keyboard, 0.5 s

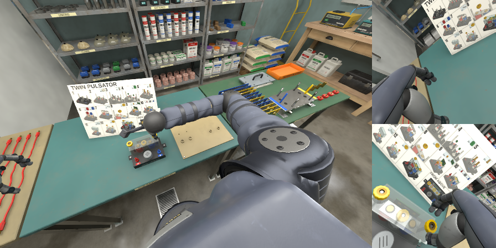R -163 507 349, -1 100 0, -43 -1 90, 38, tips 8 19 124, 24 72 125, 6 72 125, -10 41 66, -21 39 60. L -541 421 122, -2 100 1, 39 2 -92, 75, tips 15 -2 124, 24 -91 126, 7 -92 126, -10 -41 66, -22 -39 59. Base. Head -39 51. Camera 616, 0 78 63, 100 0 0

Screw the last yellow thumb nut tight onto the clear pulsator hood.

R> d9 s6 q30 x2 thumb 3 2 0 L> x1
